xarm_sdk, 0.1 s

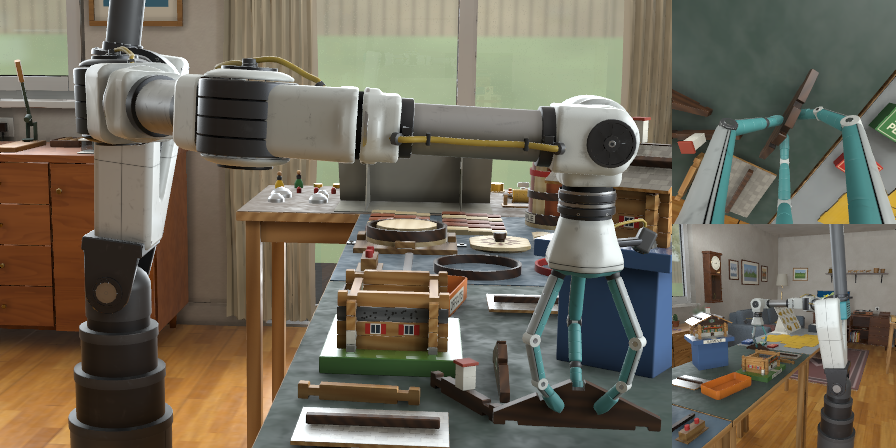R 635 -476 50, 0 2 -100, -4 -100 -2, 26, tips 0 -7 199, 22 13 199, -22 14 199. Base. Camera 432 -1606 425, -5 99 -16, 100 6 1
arm.set_servo_cartesian([635.4, -476.2, 50.5, -178.9, 0.0, -2.5])
arm.set_gripper_position(128)
arm.move_thumb(0.0, -7.1, 198.7)
arm.move_index(22.2, 13.3, 198.9)
arm.move_middle(-21.8, 13.6, 198.5)
base.move(0.0, 0.0, 0.0)

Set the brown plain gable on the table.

arm.set_servo_cartesian([635.6, -476.3, 46.9, -179.0, -0.3, -2.4])
arm.set_gripper_position(55)
arm.move_thumb(0.0, 0.9, 195.7)
arm.move_index(20.8, 8.0, 197.9)
arm.move_middle(-19.0, 8.0, 197.2)
base.move(0.0, 0.1, 0.0)
